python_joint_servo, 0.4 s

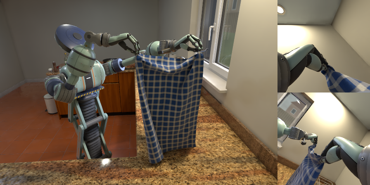R joints 94 14 -31 81 56 -72 12, 648 -14 625, 52 43 -74, 56 48 67, 0, tips 16 39 126, 20 52 126, 8 50 127, -12 47 121. L joints 112 24 -90 51 21 -31 71, 859 218 621, 90 3 -44, -44 -2 -90, 0, tips 14 -40 125, 23 -51 126, 4 -49 125, -13 -47 122. Torso joints 507. Camera 1242 -621 771, -64 66 -39, 73 68 -3
right.servo_j([1.640, 0.239, -0.548, 1.405, 0.981, -1.255, 0.207])
right.gripper.move(0.000)
right.move_thumb(0.016, 0.039, 0.126)
right.move_index(0.020, 0.052, 0.126)
right.move_middle(0.008, 0.050, 0.127)
right.move_ring(-0.012, 0.047, 0.121)
left.servo_j([1.960, 0.417, -1.573, 0.886, 0.373, -0.533, 1.237])
left.gripper.move(0.000)
left.move_thumb(0.014, -0.040, 0.125)
left.move_index(0.023, -0.051, 0.126)
left.move_middle(0.004, -0.049, 0.125)
left.move_ring(-0.013, -0.047, 0.122)
torso.move(0.507)

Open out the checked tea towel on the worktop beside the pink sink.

right.servo_j([1.680, 0.189, -0.558, 1.358, 0.938, -1.215, 0.223])
right.move_thumb(0.019, 0.077, 0.107)
right.move_index(0.019, 0.033, 0.116)
right.move_middle(0.005, 0.038, 0.120)
left.servo_j([1.955, 0.374, -1.551, 0.701, 0.352, -0.374, 1.210])
left.move_thumb(0.019, -0.076, 0.107)
left.move_index(0.018, -0.029, 0.115)
left.move_middle(0.004, -0.040, 0.121)
